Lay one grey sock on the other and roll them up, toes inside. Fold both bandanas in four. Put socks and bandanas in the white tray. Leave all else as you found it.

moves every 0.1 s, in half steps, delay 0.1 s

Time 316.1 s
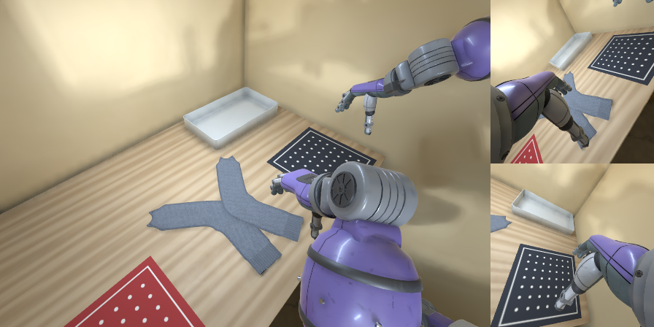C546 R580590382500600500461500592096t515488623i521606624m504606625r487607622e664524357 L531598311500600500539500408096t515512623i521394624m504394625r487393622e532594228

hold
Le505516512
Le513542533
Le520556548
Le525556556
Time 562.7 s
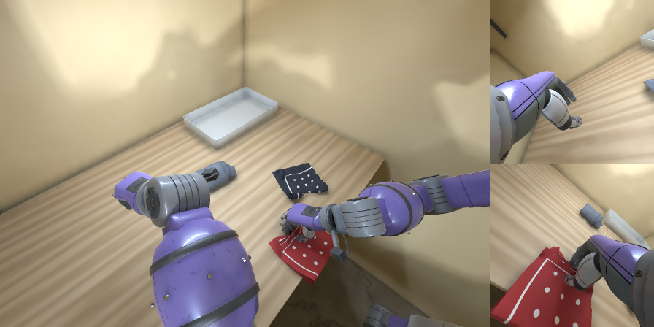C546 R538643318500600500423500564020t515532623i520568625m504566625r487563622e624614332 L449603315478597514581526448035t515478624i521428625m504428625r488428621e515580232

hold
R500480500
R502462498i501500500m500501500
R504454496502500502500t500495501i501503500m500504501r500504500
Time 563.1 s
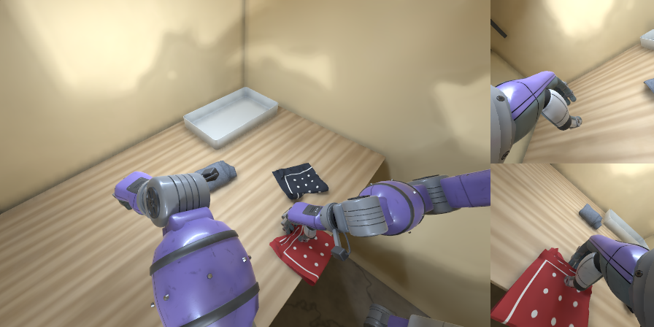C546 R538639318500600500423500564023t515529624i521568625m504566625r487563622e623614332 L449603315478597514581525448035t515478624i521428625m504428625r488428621e515580232

R511458489505500507500t500490501i500508501m500509501r500511500
R524468476513498515500t500486500i500510500m500511500
R537482465518498524500m500509500r500511500
R546490460520498528500r500508500e553512497
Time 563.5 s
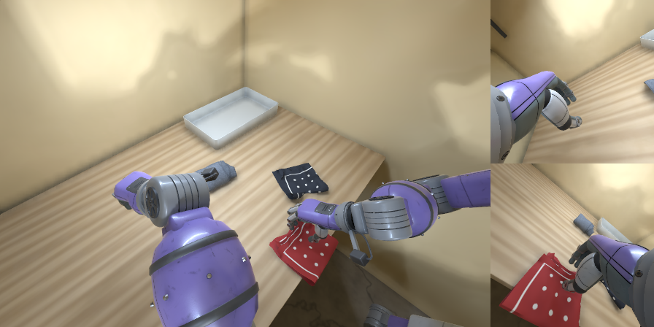C546 R543632313489599509423486562046t515516624i521578625m504578625r487574622e627615332 L449603315478597514581525448035t515478624i521428625m504428625r488428621e515580232

R546494458522498528500e551510494
R544496460522498526500i500501500e549510488
R544498460522496526500e547508486
R542504462522496526500e547506488
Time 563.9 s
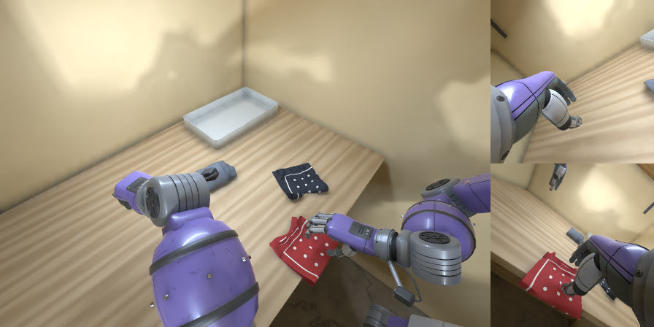C546 R552631305469592524427461556050t515514624i521579625m504580626r487580622e638617330 L449603315478597514581526448035t515478624i521428625m504428625r488428621e514580232

R539512465522498528500e545506488
R531518471522498526500e537504489
R526524476520498524500e531502491
R515516487511498515500
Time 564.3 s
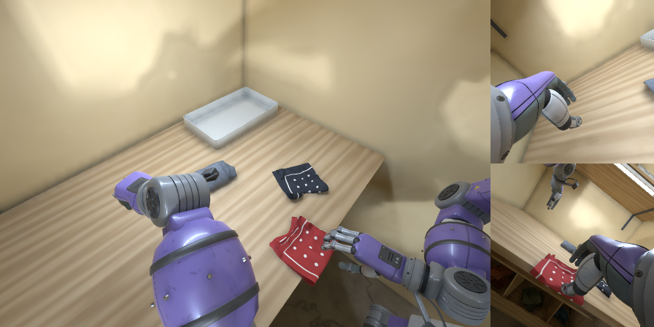C546 R559634299451579537437439547050t515514624i521579625m504580626r487580622e647618328 L449603315478597514581526448035t515478624i521428625m504428625r488428621e514580232

R505506494
hold
hold
R498524500
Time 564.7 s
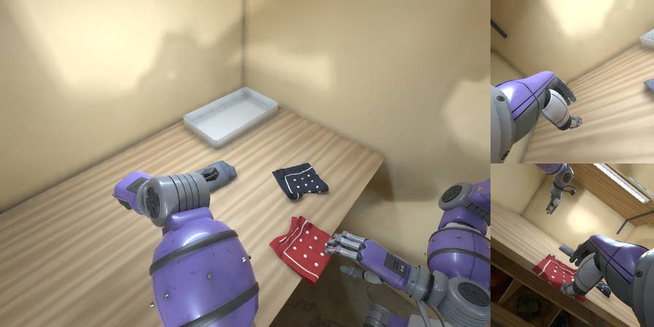C546 R559634298449577538438436546050t515514624i521579625m504580626r487580622e648618328 L449603315478597514581526448035t515478624i521428625m504428625r488428621e514580232

R496550500502502500500
R494560501
R490552505e492502497
R483534513e488498505
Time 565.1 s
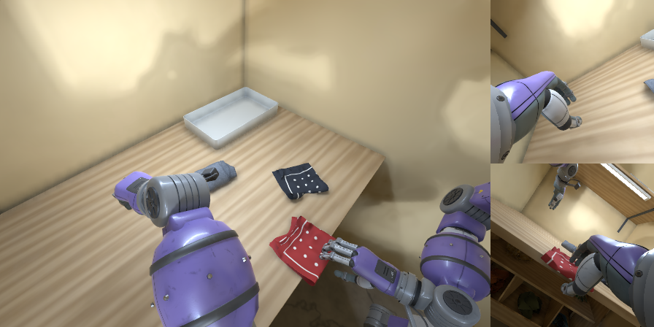C546 R558646299449577539439436546050t515514624i521579625m504580626r487580622e647618326 L449603315478597514581525448035t515478624i521428625m504428625r488428621e514580232

R478516518e487496509
R476506522e487496511
R476500524t500503500i500497500m500497499r500497500e487496513
R478498522t500505500i500495500m500494499r500495500
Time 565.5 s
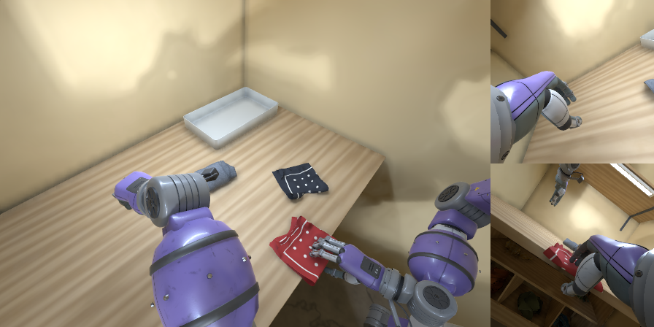C546 R553648303449577539439436546049t515515624i521579625m504579625r487579622e644618328 L449603315478597514581525448035t515478624i521428625m504428625r488428621e515580232

R482498519t500505500i500495500m500495500r500495500
R489498511t500504500i500495500m500496500r500494500
R498496502t500504500i500495500m500496500r500494500
R504494496i500495500m500495500r500494500
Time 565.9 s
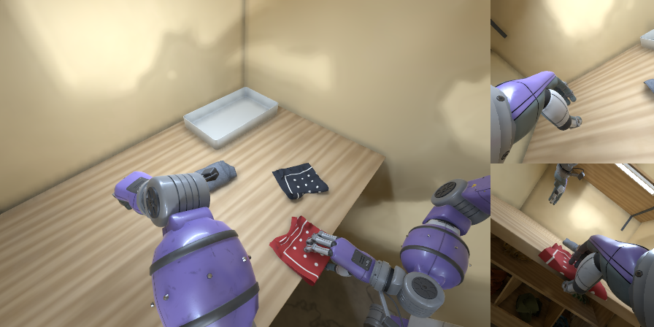C546 R550647305449577539438436546037t515521624i521572625m504573625r487571622e643617329 L449603315478597514581526448035t515478624i521428625m504428625r488428621e515580232

R504494496t500503500i500495500m500496500r500494500
R504494496t500503500i500495500m500496500r500494500
R504494496t500504500i500495500m500496500r500494500
R504494496t500504500i500495500m500496500r500494500
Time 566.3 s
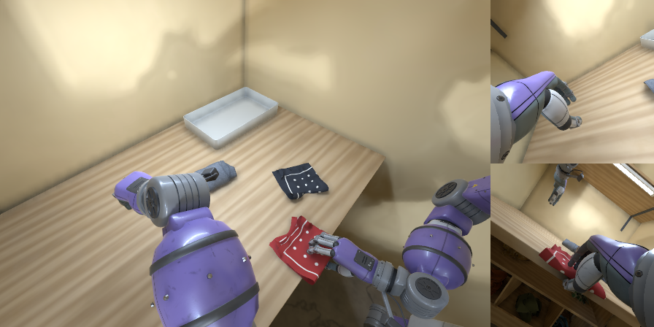C546 R551646305449577539438436546027t515524624i521565625m504567625r487564622e644617329 L449603315478597514581526448035t515478624i521428625m504428625r488428621e515580232

R502494498t500504500i500495500m500496500r500494500
R502494498t499504500i500495500m500496500r500494500
R502496498t499504500i500495500m500496500r500494500
R504496496t500504500i500495500m500495500r500494500
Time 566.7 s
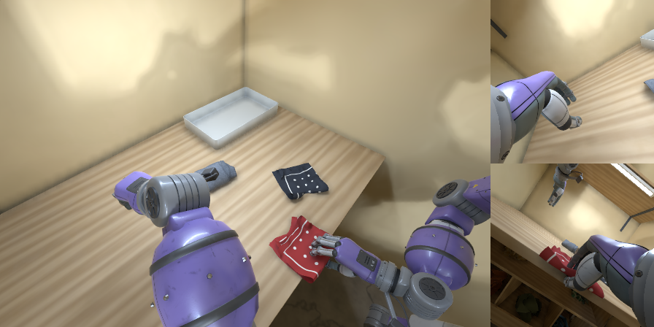C546 R552645304449577539438436546016t515529624i521559625m504562625r487556622e644617329 L449603315478597514581526448035t515478624i521428625m504428625r488428621e515580232

R504494496t500504500i500495500m500495500r500494500
R504494498t500505500i500494500m500495500r500494499
R504494498t500505500i500494500m500495500r500495499
R502494496t500505500i500494499m500495500
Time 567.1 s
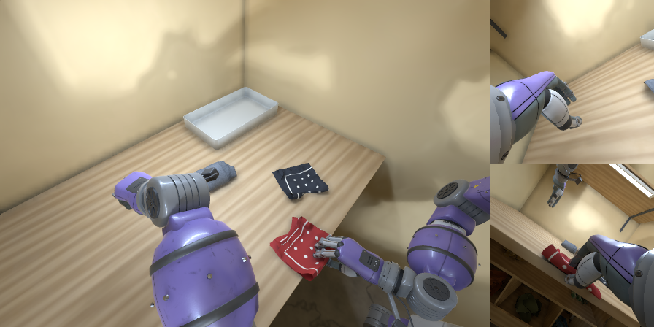C546 R553643304449577539438436546004t515535624i521553626m504556625r487549621e645617329 L449603315478597514581526448035t515478624i521428625m504428625r488428621e515580232

R502496496t500505500i500494498m500495500
R502498498t500505500m500495500
Rt500506500m500495500
Rt500508500m500495500
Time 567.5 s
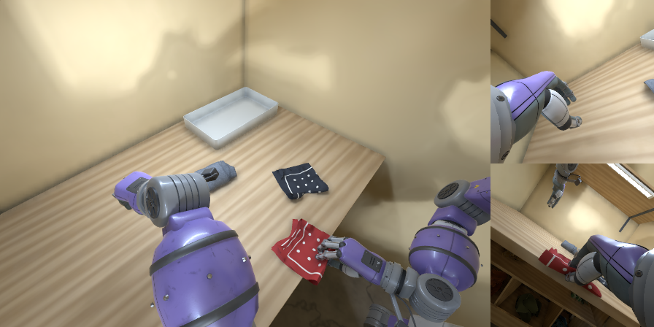C546 R553643303449577539438436546000t515537625i522550625m504550626r487547621e645617329 L449603315478597514581526448035t515478624i521428625m504428625r488428621e515580232

Rt501506498i499498499m500499499
Rt501512496i499494498m500497498
Rt502516494i499491497m500495497
Rt502517495
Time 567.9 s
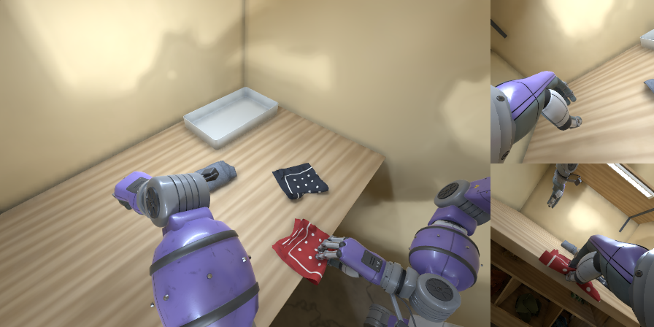C546 R553643303449577539438436546000t514538625i522551626m503549626r487547621e645617329 L449603315478597514581526448035t515478624i521428625m504428625r488428621e515580232

hold
Rm501495498
Rt502517494i498491496
hold
Ri498490496
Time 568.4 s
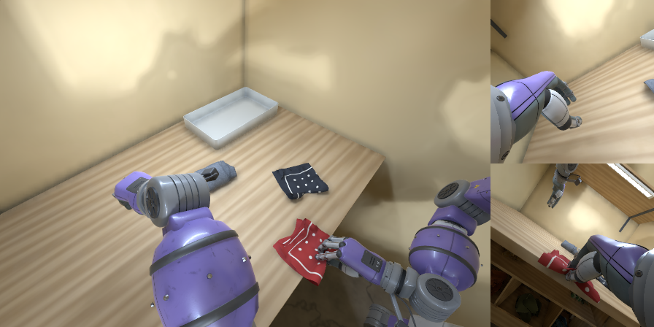C546 R553643303449577539438436546000t514539626i522551626m503549626r487547621e645617329 L449603315478597514581526448035t515478624i521428625m504428625r488428621e515580232

hold
hold
hold
R493476505
R487452511e487494515
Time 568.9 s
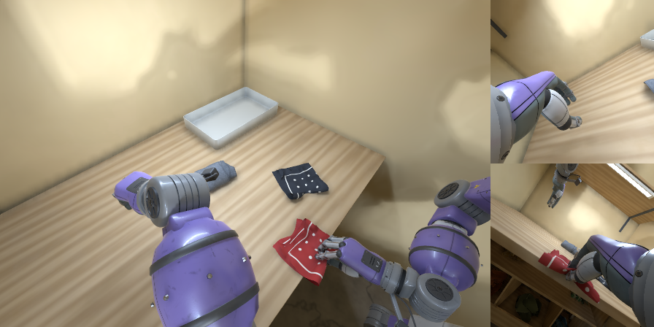C546 R553641304449577539438436546000t514539625i521551626m503549626r487547621e645617329 L449603315478597514581526448035t515478624i521428625m504428625r488428621e515580232

R484442517e480492518
R480438520e480492518
R476434526498500498500e474490518
R469430533496500496500e468488521
